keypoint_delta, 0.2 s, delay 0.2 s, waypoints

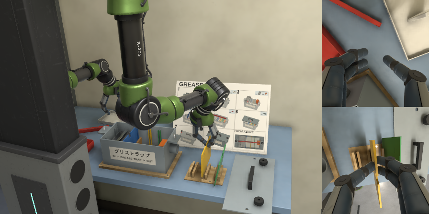R 139 695 1155, 18 98 6, 93 -15 -34, 0, tips 0 -7 144, 12 8 146, -12 8 146. L -279 698 1505, -14 99 2, 85 11 52, 28, tips 0 23 146, 12 -22 147, -12 -22 147. Base. Camera 831, -3 42 91, 100 6 0

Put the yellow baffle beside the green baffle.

R498516502t500531479i500474485m500473484 L500500500496500498503501503t500500500i500499500m500500500 B500500500
